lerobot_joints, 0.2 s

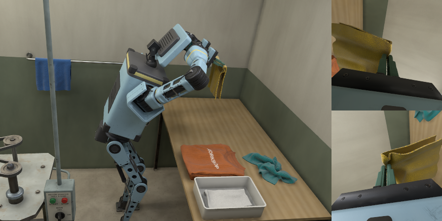R joints 153 30 -88 113 68 -90 -8, 496 -93 1379, 91 -1 -41, -41 -1 -91, 4. L joints 136 26 -68 111 57 -102 -16, 500 79 1381, 92 -3 -40, 40 -2 92, 5. Torso joints 460. Base. Camera -158 -1782 1981, 18 86 -47, 98 -14 11
{"right_j1.pos": 153.1, "right_j2.pos": 29.9, "right_j3.pos": -87.6, "right_j4.pos": 112.6, "right_j5.pos": 68.4, "right_j6.pos": -89.7, "right_j7.pos": -8.2, "right_grip.pos": 4, "left_j1.pos": 136.0, "left_j2.pos": 25.7, "left_j3.pos": -68.3, "left_j4.pos": 111.5, "left_j5.pos": 57.4, "left_j6.pos": -101.9, "left_j7.pos": -16.2, "left_grip.pos": 4, "t1.pos": 460.4, "forward.pos": 0.0, "left.pos": 0.0, "turn_left.pos": 0.0}

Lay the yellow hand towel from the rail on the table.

{"right_j1.pos": 153.1, "right_j2.pos": 29.9, "right_j3.pos": -87.6, "right_j4.pos": 112.6, "right_j5.pos": 68.4, "right_j6.pos": -89.7, "right_j7.pos": -8.1, "right_grip.pos": 0, "left_j1.pos": 136.1, "left_j2.pos": 25.7, "left_j3.pos": -68.3, "left_j4.pos": 111.5, "left_j5.pos": 57.4, "left_j6.pos": -101.8, "left_j7.pos": -16.3, "left_grip.pos": 0, "t1.pos": 460.4, "forward.pos": 0.1, "left.pos": 0.0, "turn_left.pos": 0.0}
